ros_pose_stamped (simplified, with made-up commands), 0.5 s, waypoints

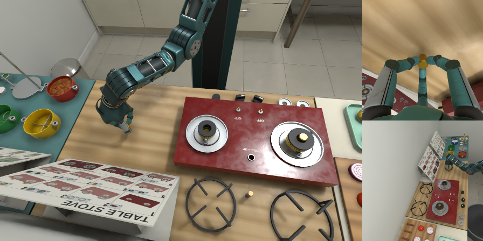R 432 -409 40, 0 0 -100, 6 100 0, 19, tips 0 -17 152, 16 9 152, -17 10 152. Base. Camera 789 -173 654, -50 -4 -87, 7 99 -8
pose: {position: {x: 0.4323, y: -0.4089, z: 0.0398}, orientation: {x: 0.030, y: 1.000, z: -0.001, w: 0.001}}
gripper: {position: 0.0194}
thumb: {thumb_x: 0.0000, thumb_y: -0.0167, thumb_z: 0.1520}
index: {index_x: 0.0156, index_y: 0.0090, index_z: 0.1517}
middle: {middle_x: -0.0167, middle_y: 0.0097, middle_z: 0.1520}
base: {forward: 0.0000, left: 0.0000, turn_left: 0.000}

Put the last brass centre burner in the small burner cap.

pose: {position: {x: 0.4428, y: -0.3756, z: 0.1190}, orientation: {x: -0.023, y: 1.000, z: -0.001, w: 0.002}}
gripper: {position: 0.0044}
thumb: {thumb_x: 0.0000, thumb_y: -0.0068, thumb_z: 0.1474}
index: {index_x: 0.0037, index_y: 0.0018, index_z: 0.1456}
middle: {middle_x: -0.0037, middle_y: 0.0022, middle_z: 0.1455}
